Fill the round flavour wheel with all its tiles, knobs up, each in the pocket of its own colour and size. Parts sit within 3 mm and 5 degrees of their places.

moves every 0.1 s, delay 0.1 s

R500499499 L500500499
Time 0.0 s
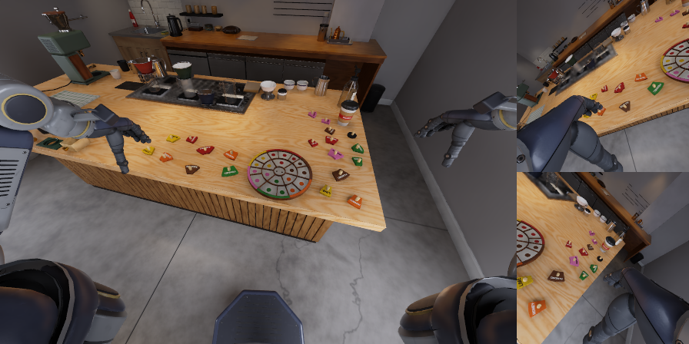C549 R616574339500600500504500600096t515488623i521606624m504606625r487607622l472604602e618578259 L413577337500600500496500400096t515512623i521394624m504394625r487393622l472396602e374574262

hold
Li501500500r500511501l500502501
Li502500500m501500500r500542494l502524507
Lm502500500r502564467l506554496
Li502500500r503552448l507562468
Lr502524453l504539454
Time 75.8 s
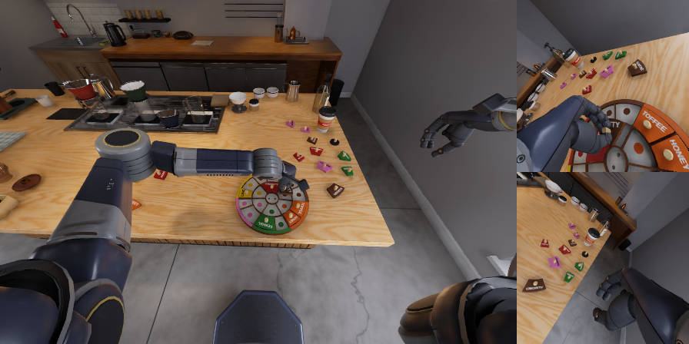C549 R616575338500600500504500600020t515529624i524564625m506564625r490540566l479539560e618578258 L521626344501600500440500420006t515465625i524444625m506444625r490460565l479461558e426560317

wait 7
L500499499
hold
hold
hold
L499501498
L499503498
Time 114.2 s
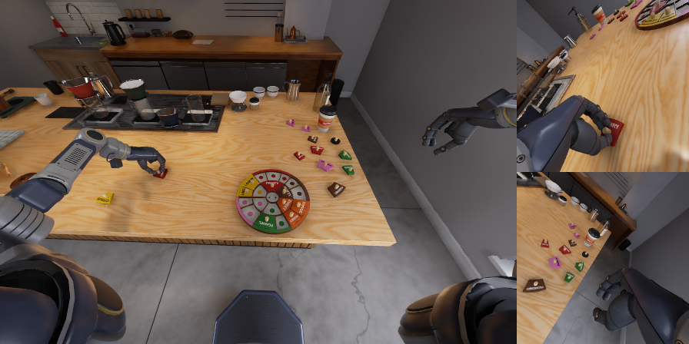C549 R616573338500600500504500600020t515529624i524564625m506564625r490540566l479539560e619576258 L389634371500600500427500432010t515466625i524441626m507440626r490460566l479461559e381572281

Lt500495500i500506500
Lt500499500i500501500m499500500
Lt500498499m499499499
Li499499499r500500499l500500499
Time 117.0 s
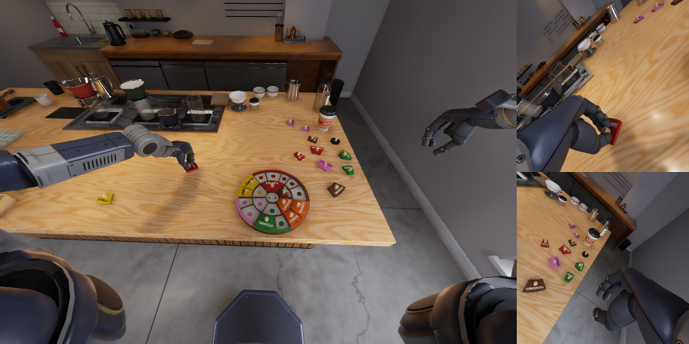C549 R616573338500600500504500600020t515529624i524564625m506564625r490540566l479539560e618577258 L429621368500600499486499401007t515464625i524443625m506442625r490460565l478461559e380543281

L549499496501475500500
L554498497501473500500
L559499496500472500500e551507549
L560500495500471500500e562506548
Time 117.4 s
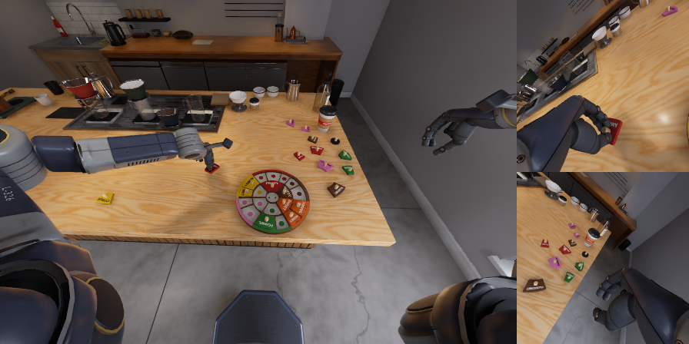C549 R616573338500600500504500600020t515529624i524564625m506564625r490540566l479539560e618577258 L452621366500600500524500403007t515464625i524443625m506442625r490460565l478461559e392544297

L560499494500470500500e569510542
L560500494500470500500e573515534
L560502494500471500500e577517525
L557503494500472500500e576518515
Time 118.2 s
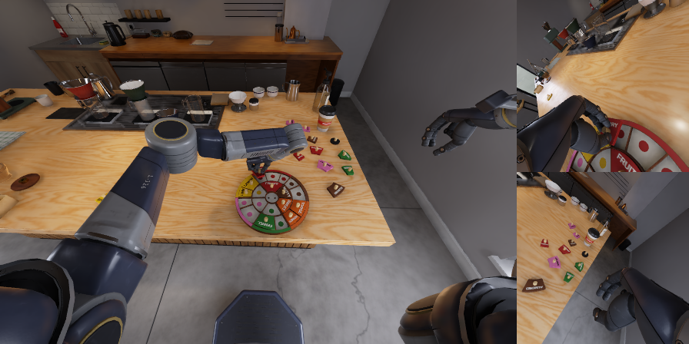C549 R616573338500600500504500600020t515529624i524564625m506564625r490540566l479539560e617577258 L499624362499600500588501452007t515464625i524443625m506442625r490460565l478461559e451556319

hold
L498500499500500499500
hold
hold
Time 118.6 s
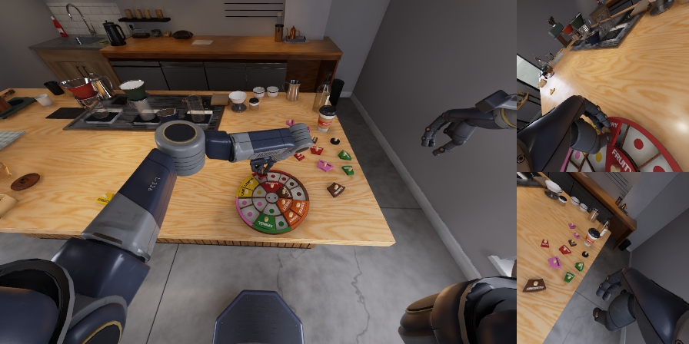C549 R616573338500600500504500600020t515529624i524564625m506564625r490540566l479539560e618577258 L501624362500600500590500456007t515464625i524443625m506442625r490460565l478461559e456557318

L500499499500500500500
hold
hold
L498499499
hold
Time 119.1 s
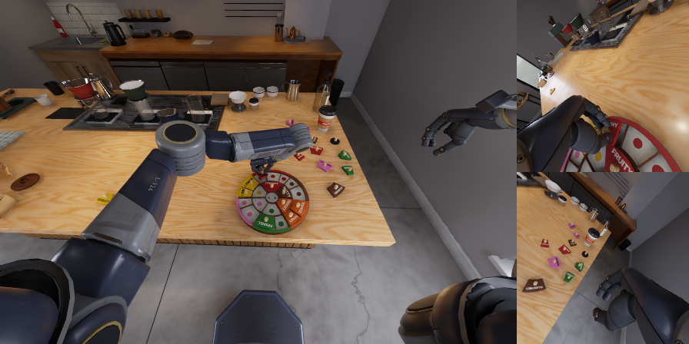C549 R616573338500600500504500600020t515529624i524564625m506564625r490540566l479539560e618577258 L501624362500600500590500456007t515464625i523443625m506442625r490460565l478461559e456557318

hold
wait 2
L498499499
hold
hold
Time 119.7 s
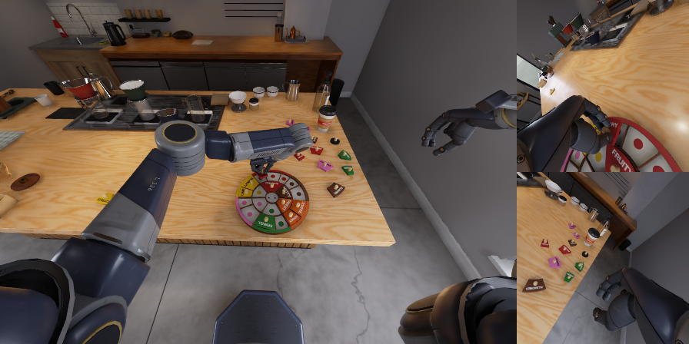C549 R616573338500600500504500600020t515529624i524564625m506564625r490540566l479539560e618577258 L501624362500600500590500456007t515464625i524443625m506442625r490460565l478461559e456557318

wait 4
L498501498
L498503498
L498507498
L498509499
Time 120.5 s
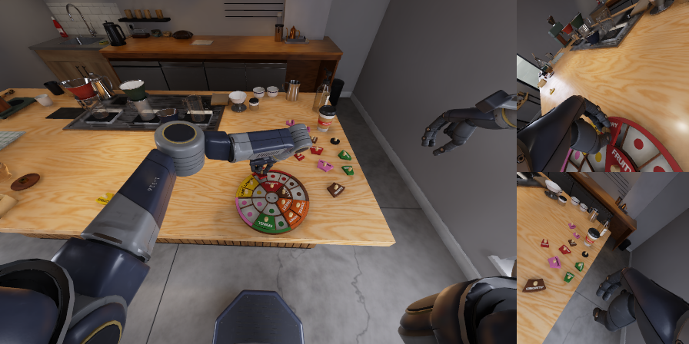C549 R616573338500600500504500600020t515529624i524564625m506564625r490540566l479539560e618577258 L501625362500600500590500456007t515464625i523443625m506442625r490460565l478461559e455557318

L498510499500499500500
L499510499
L499508499
L499506499
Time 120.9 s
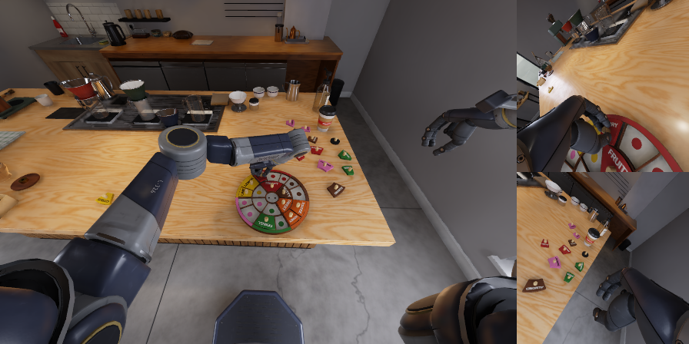C549 R616573338500600500504500600020t515529624i524564625m506564625r490540566l479539560e618577258 L500629362500600500590500456007t515464625i524443625m506442625r490460565l478461559e456560318

L498505498
L498504498
L499503499
L499502499
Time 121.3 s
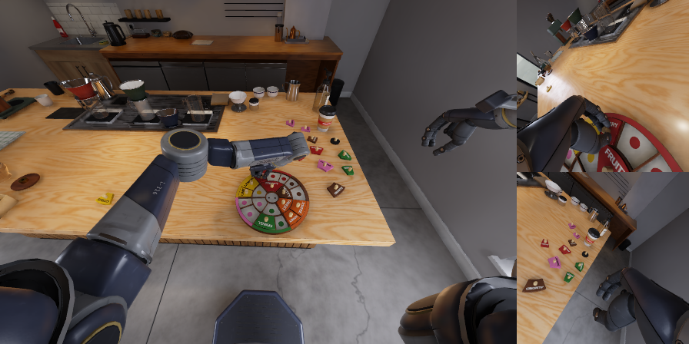C549 R616573338500600500504500600020t515529624i524564625m506564625r490540566l479539560e618577258 L500632362500600500590500456007t515465625i523443625m506442625r490460565l478461559e456562318

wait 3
Lt500499500
Lt500501500i500501500
Lt500502500i500498500m500498500
Lt500503500i500497500m500497500
Lt500503500i500496500m500496500
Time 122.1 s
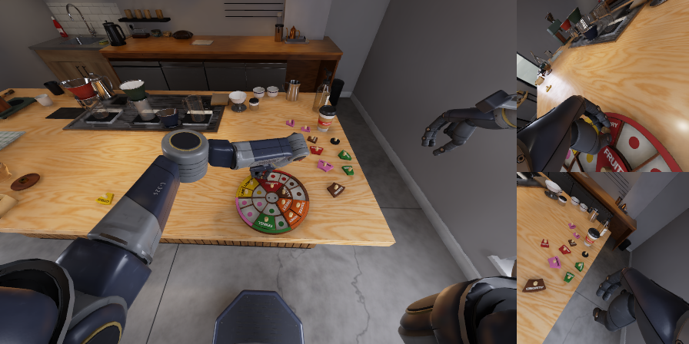C549 R616573338500600500504500600020t515529624i524564625m506564625r490540566l479539560e618577258 L500633362500600500590500456009t515466625i524442625m506441625r490460565l478461559e456562318

Lm500499500
hold
hold
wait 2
L499495499t500504500i500496500m500496500
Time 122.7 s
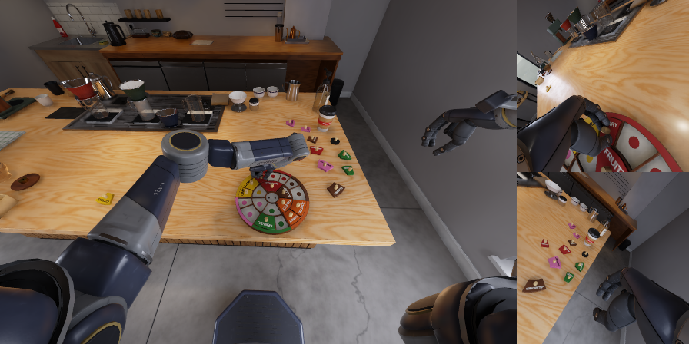C549 R616573338500600500504500600020t515529624i524564625m506564625r490540566l479539560e618577258 L500633362500600500590500456014t515468625i524439626m506440625r490460565l478461559e456562318

L499490499t500503500r500500501l500500501
L499483499i500497500e501490501
L497479498e497487501
L491482498e492489502
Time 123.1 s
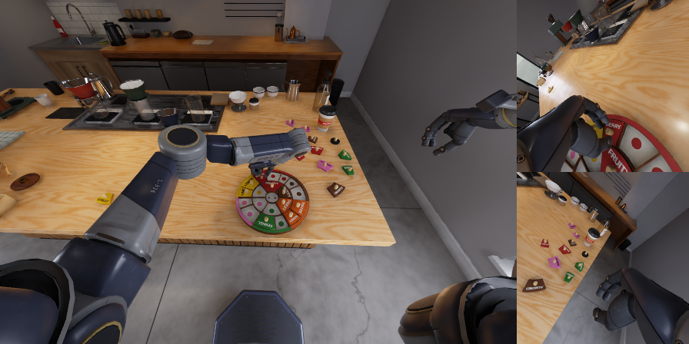C549 R616573338500600500504500600020t515529624i524564625m506564625r490540566l479539560e618577258 L500627362500600500590500456020t515471625i524435626m506436625r490460566l478461559e456559318

L482488496l501500500e481490502
L465494494500501500500
L451498492
L443499491500501500500e447495497
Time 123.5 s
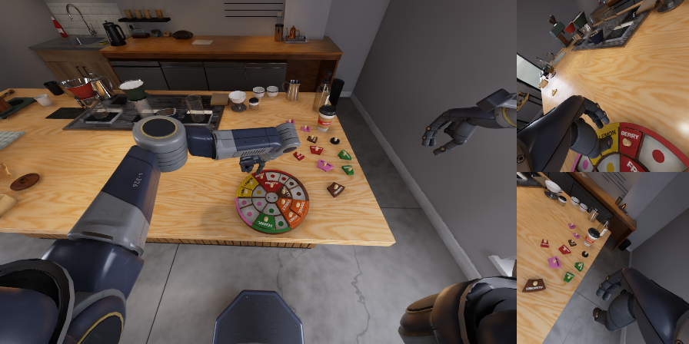C549 R616573338500600500504500600020t515529624i524564625m506564625r490540566l479539560e618576258 L489623360500600500590500456020t515471625i524435626m506436625r490460566l479461559e446555319

L440499490500501500500e446491492
L440500490500502500500e446491487
L440500490e447492482
L440499490500502500500e448491477
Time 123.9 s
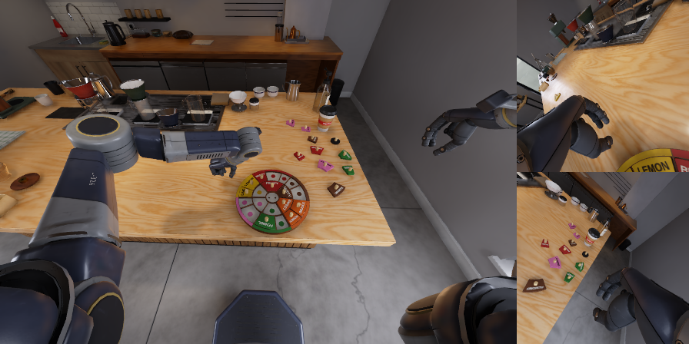C549 R616573338500600500504500600020t515529624i524564625m506564625r490540566l479539560e618577258 L463623357500600501589500454020t515471625i524435626m506436625r490460566l479461559e421551315

L440499489499503500500e451491473
L439499490500503500500e454493469
L439500490500503500500e457492465
L439500490500503501500e461491462
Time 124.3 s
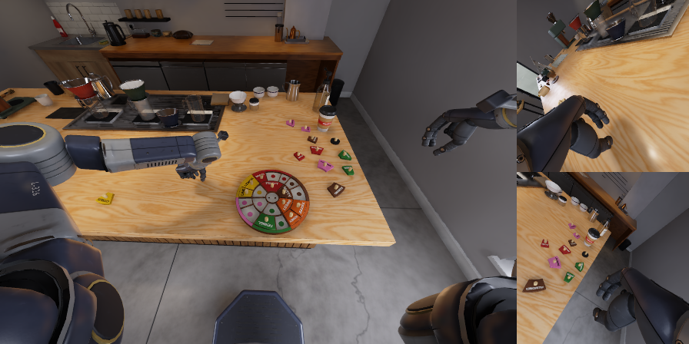C549 R616573338500600500504500600020t515529624i524564625m506564625r490540566l479539560e618577258 L437623353500600500586500450020t515471625i524435626m506436625r490460566l479461559e398548303

L440499490500503501500e466491460
L441499490500503500500e470490458
L440499490500503500500e473491456
L440500490500502500500e478494458
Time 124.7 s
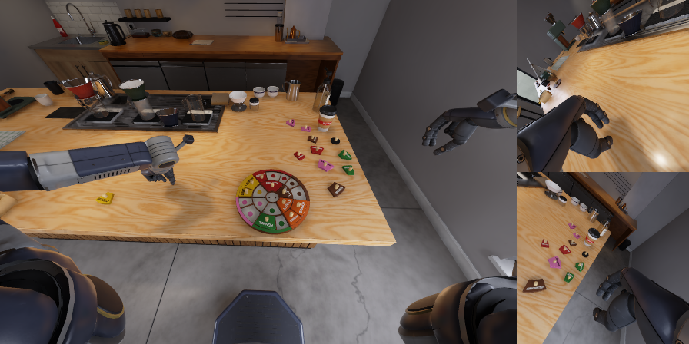C549 R616573338500600500504500600020t515529624i524564625m506564625r490540566l479539560e618577258 L410623349500600500584500446020t515471625i524435626m506436625r490460566l479461559e382543285

L440500490500502500500e482496459
L440500490500502500500e486497461
L440500490500502500500e490497465
L440501490501502500500e493500470
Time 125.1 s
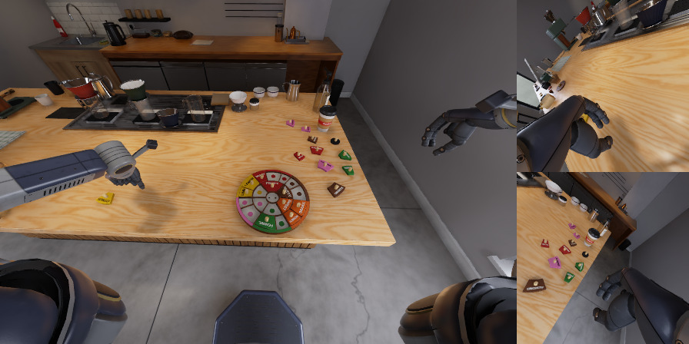C549 R616573338500600500504500600020t515529624i524564625m506564625r490540566l479539560e619577259 L383623345500600499582500443020t515471625i524435626m506436625r490460566l479461559e374541266

L441502490e494503473
L446506491500501500500e495507479
L452508492e497508487
L466507494e498508493
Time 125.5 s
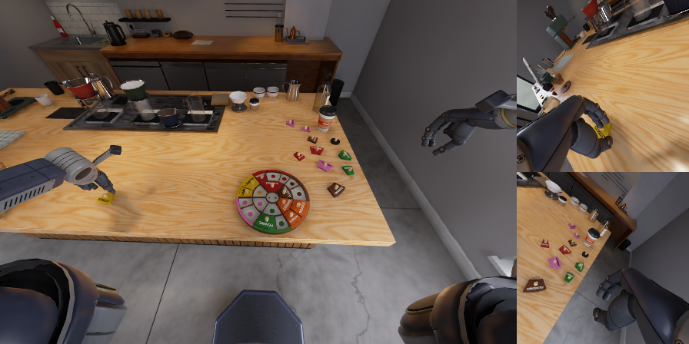C549 R616573338500600500504500600020t515529624i524564625m506564625r490540566l479539560e619577259 L358625342501600500581499441020t515471625i524435626m506436625r490460566l479461559e371542254

L481504496e499505497
L492501498501500501500
hold
hold
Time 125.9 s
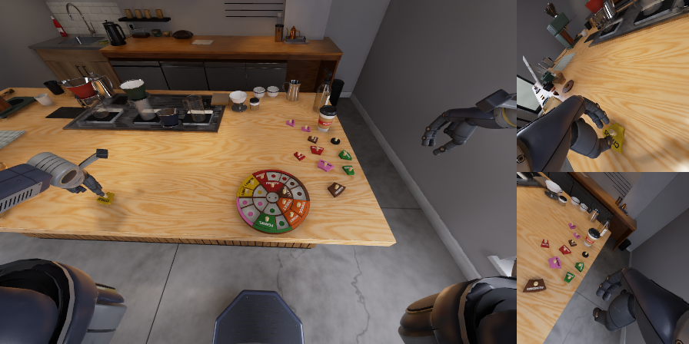C549 R616573338500600500504500600020t515529624i524564625m506564625r490540566l479539560e619577259 L350627340500600500581500441020t515471625i524435626m506436625r490460566l479461559e370544251

hold
hold
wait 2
L502500499
hold
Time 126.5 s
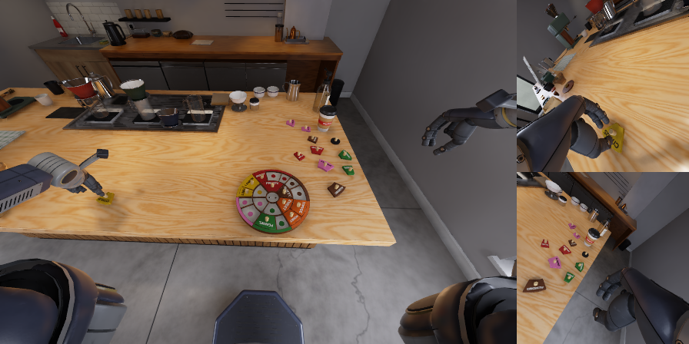C549 R616573338500600500504500600020t515529624i524564625m506564625r490540566l479539560e619577259 L350627340500600500581500441020t515471625i524435626m506436625r490460566l479461559e370544251

hold
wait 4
L499501499
L498504500
L498508500
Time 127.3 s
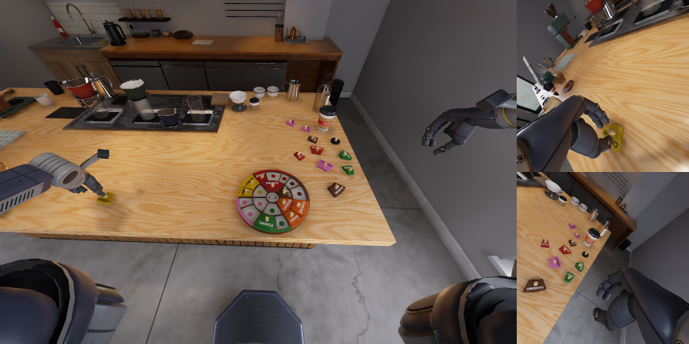C549 R616573338500600500504500600020t515529624i524564625m506564625r490540566l479539560e619577259 L350627340500600500581500441020t515471625i524435626m506436625r490460566l479461559e370544252

L499510500
L499511499
L499510499
L500507499
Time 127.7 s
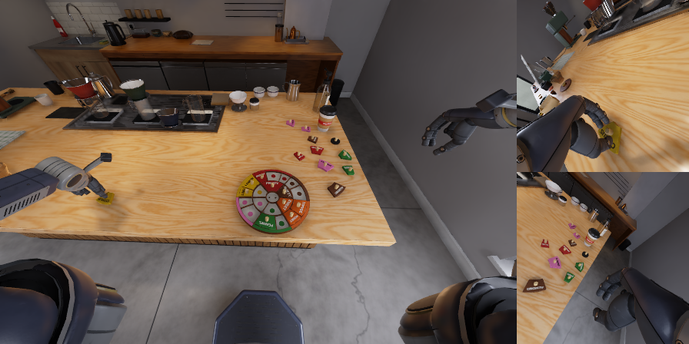C549 R616573338500600500504500600020t515529624i524564625m506564625r490540566l479539560e619577259 L350632341500600500581500441020t515471625i524435626m506436625r490460566l479461559e370547252

L501504499
hold
hold
hold
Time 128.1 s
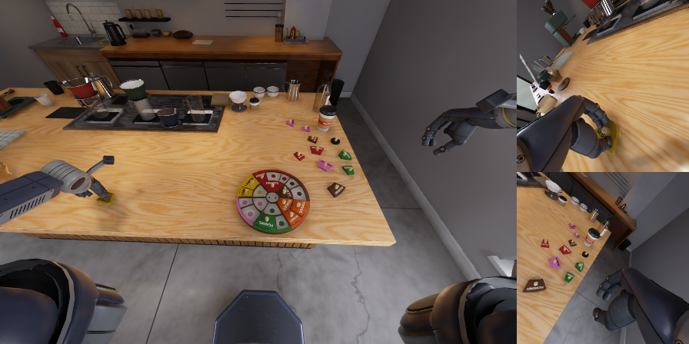C549 R616573338500600500504500600020t515529624i524564625m506564625r490540566l479539560e619577259 L350634341500600500581500441020t515471625i524435626m506436625r490460566l479461559e370549253

Lt500494500i500506500m500504501
hold
Lt500494500i500506500m500505500
Lt500495500i500506500m500506500
Lt500495500i500506500m500506500
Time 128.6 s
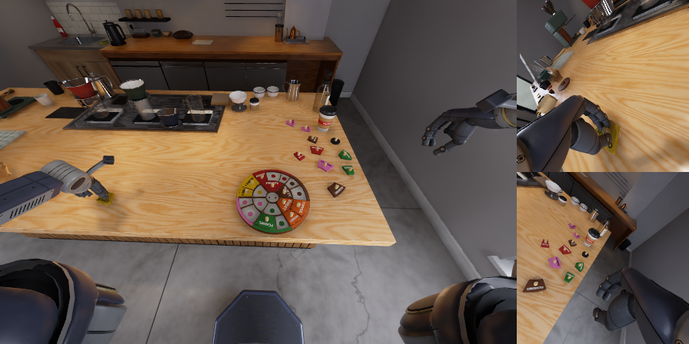C549 R616573338500600500504500600020t515529624i524564625m506564625r490540566l479539560e619577259 L350634341500600500581500441009t515465625i524441626m506440626r490460566l479461559e370549253

Lt500497500i500506500m500505500
L500500499t501498499i500502499m500501499
Lr500500499
L500499498l500500499
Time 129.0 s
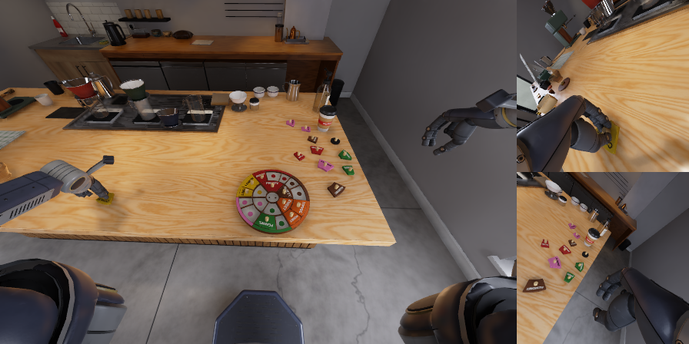C549 R616573338500600500504500600020t515529624i524564625m506564625r490540566l479539560e619577259 L350634341500600500581500441005t515464625i524445626m506443626r490460566l479461559e370549253

L500495499
L500489499e501491501
L500483499e501488499
L501480499e501488497
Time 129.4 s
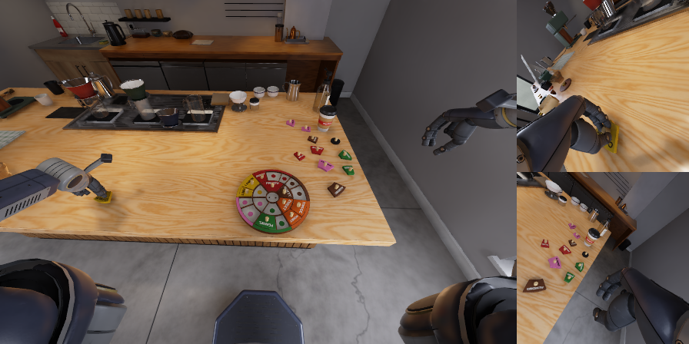C549 R616573338500600500504500600020t515529624i524564625m506564625r490540566l479539560e619577259 L350631341500600500581501441005t515464625i524444626m506443626r491460565l479461559e370547253

L500479499e502486499
L500482499e502488499
L501487499e501494499
L501493499
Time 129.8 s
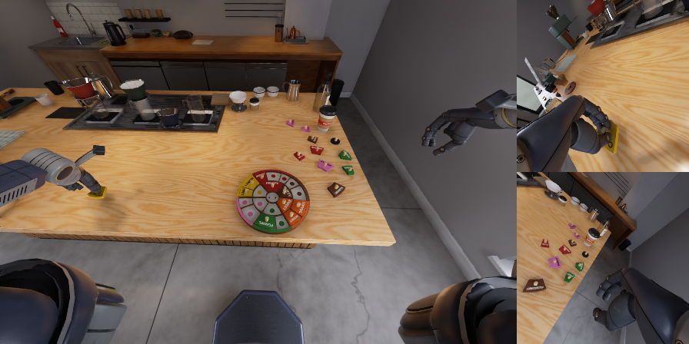C549 R616573338500600500504500600020t515529624i524564625m506564625r490540566l479539560e619577259 L349623341500600500581501441005t515464625i524444626m506443626r491460565l479461559e370542251

hold
hold
hold
L508499499500501500500
L518498500500503500500
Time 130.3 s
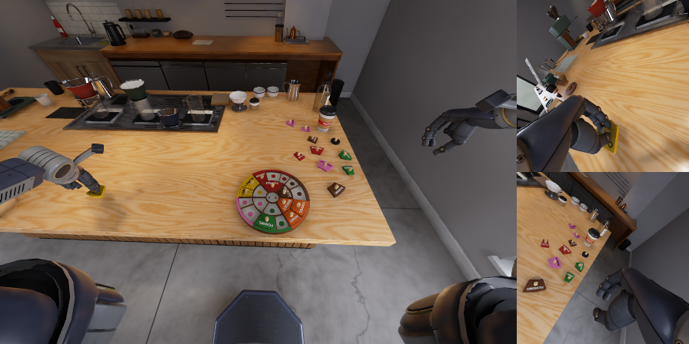C549 R616573338500600500504500600020t515529624i524564625m506564625r490540566l479539560e619577259 L350622341500600500581500441005t515464625i524444626m506443626r491460565l479461559e371541251

L533497500500505500500
L548498500500507500500e502493505
L556499501500511500500e502493507
L559500501500514500500e502496509
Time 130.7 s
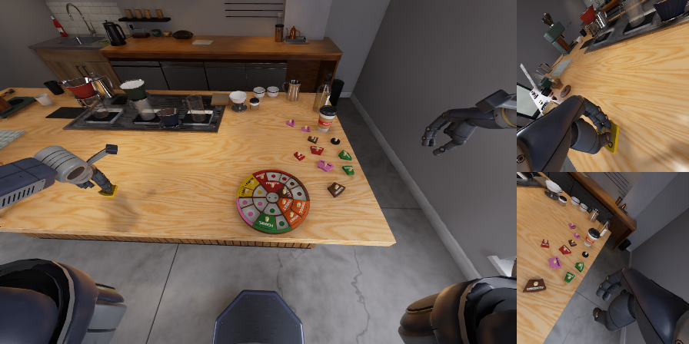C549 R616573338500600500504500600020t515529624i524564625m506564625r490540566l479539560e619577259 L364621341500600500576500435005t515464625i524444626m506443626r491460565l479461559e371539251

L559500501500517500500e502498511
L559500501500521499500e502499511
L559499501500524499500e502499511
L559499501500526500500e503501515
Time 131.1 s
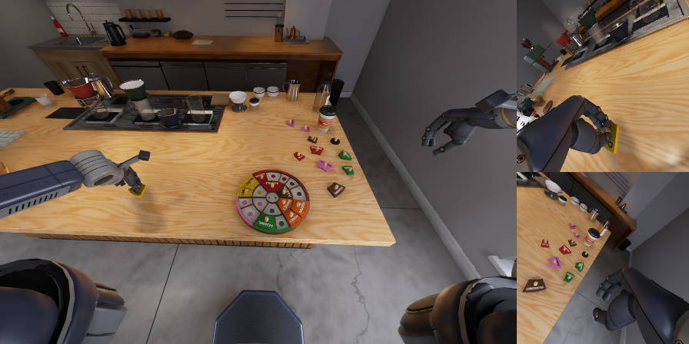C549 R616573338500600500504500600020t515529624i524564625m506564625r490540566l479539560e618577259 L390622342500600500556501417005t515464625i524444626m506443626r491460565l479461559e372538255

L559499501500528500500e503500516
L559500501500530499500e505498519
L559500501500530499500e505503521
L559500500500531499500e504512522
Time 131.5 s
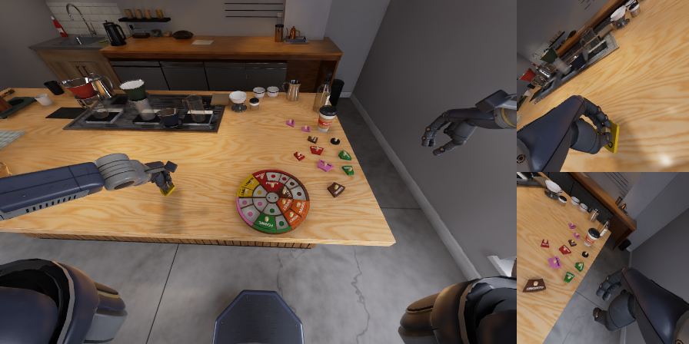C549 R616573338500600500504500600020t515529624i524564625m506564625r490540566l479539560e618577259 L417621343500600500516500401005t515464625i524444626m506443626r491460565l479461559e373537262

L559499501500531500500
L558499501500530500500
L558500501500528499500e513510533
L559500501500526499500e517514536
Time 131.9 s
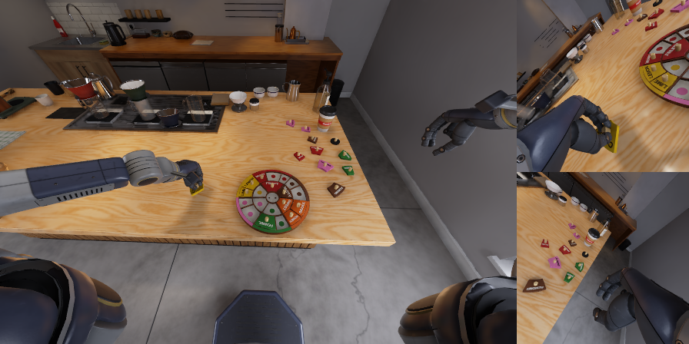C549 R616573338500600500504500600020t515529624i524564625m506564625r490540566l479539560e618577259 L443622343499600500469500405005t515464625i524444626m506443626r491460565l479461559e377540274

L559499501500524500500
L558499501500522500500
L558500501500519499500e531507539
L558502500500516499500e535507538
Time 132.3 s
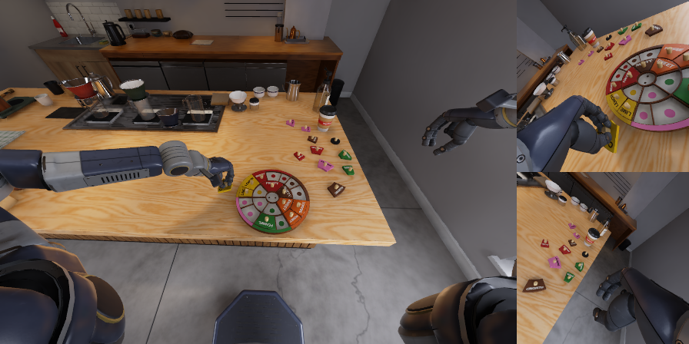C549 R616573338500600500504500600020t515529624i524564625m506564625r490540566l479539560e618577258 L470621344499600500436499423005t515464625i524444626m506443626r491460565l479461559e386544291

L555504500501512499500e536509534
L548505500501508499500e534510528
L533504500500505500500
L518502500500503500500
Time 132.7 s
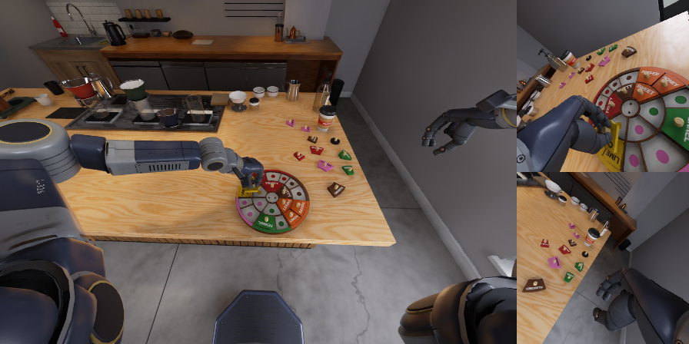C549 R616573338500600500504500600020t515529624i524564625m506564625r490540566l479539560e618577258 L494623344500600500422500437005t515464625i524444626m506443626r491460565l479461559e402548306

L506500499
L500499498
hold
L499500499
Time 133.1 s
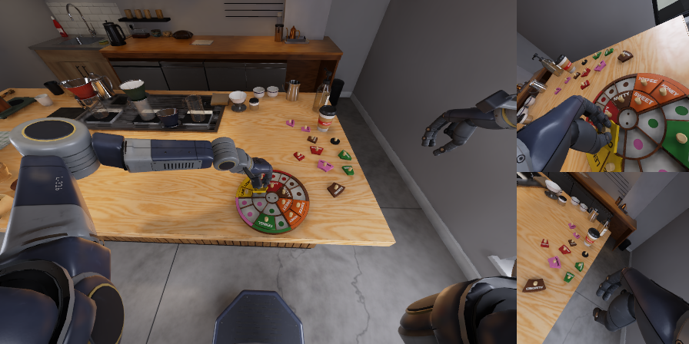C549 R616573338500600500504500600020t515529624i524564625m506564625r490540566l479539560e618577258 L499624344500600500421500439005t515464625i524444626m506443626r491460565l479461559e406549309

hold
hold
hold
hold
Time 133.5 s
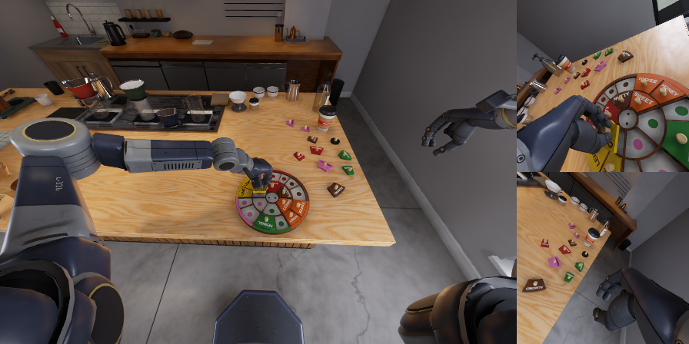C549 R616573338500600500504500600020t515529624i524564625m506564625r490540566l479539560e618577258 L500624344500600500421500439005t515464625i524444626m506443626r491460565l479461559e406549309

hold
hold
L497499499
hold
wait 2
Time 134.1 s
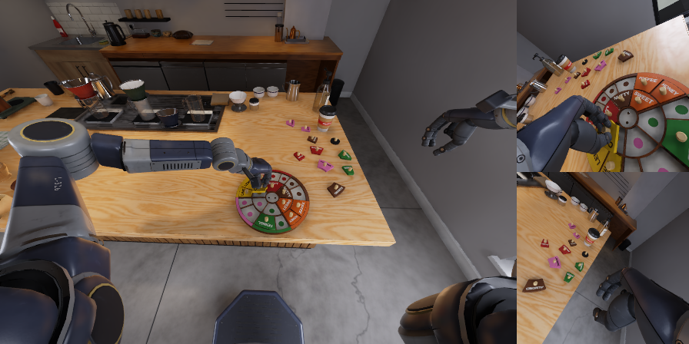C549 R616573338500600500504500600020t515529624i524564625m506564625r490540566l479539560e618577258 L499624345500600500421500439005t515464625i524444626m506443626r491460565l479461559e405549308

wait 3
L499501499
L499503498
L499506498
L499509498
L498510499
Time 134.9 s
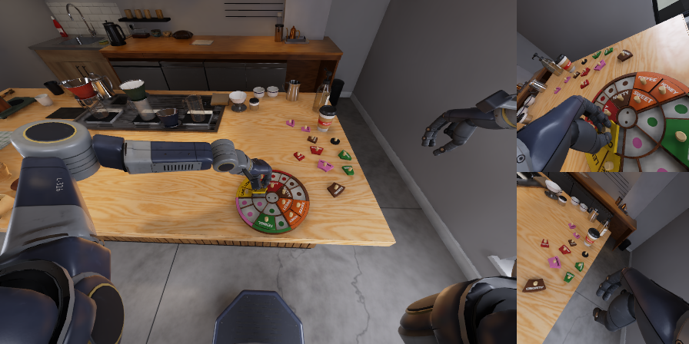C549 R616573338500600500504500600020t515529624i524564625m506564625r490540566l479539560e618577258 L499626344500600500421500439005t515464625i524444626m506443626r491460565l479461559e406550309

L499510499
L499508499
L499506499
L499505499
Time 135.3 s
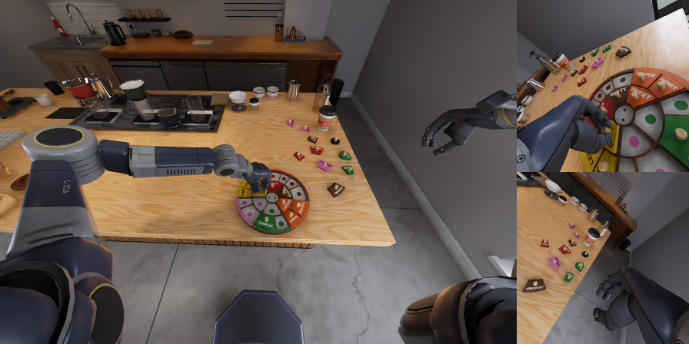C549 R616573338500600500504500600020t515529624i524564625m506564625r490540566l479539560e618577258 L499630344500600500421500439005t515464625i524444626m506443626r491460565l479461559e406553309

L499505499e501500501
L498504499
L498502500
hold
